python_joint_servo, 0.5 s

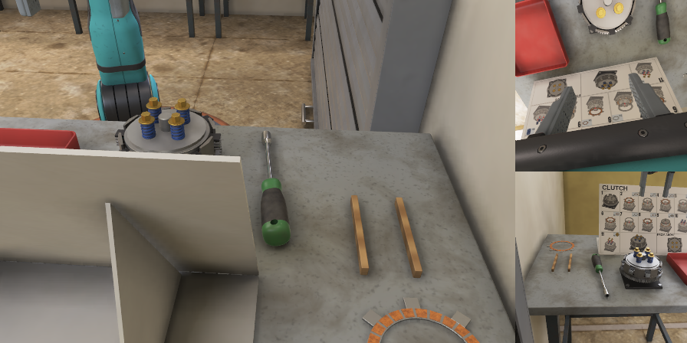R joints -13 2 87 0 92 17, 659 138 267, 0 0 -100, 8 100 0, 69. Camera 1064 284 391, -79 2 -61, 3 100 0
arm.servo_j([-0.227, 0.030, 1.512, 0.000, 1.597, 0.302])
arm.gripper.move(0.069)

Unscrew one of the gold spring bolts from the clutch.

arm.servo_j([-0.296, -0.087, 1.679, 0.000, 1.548, 1.329])
arm.gripper.move(0.025)
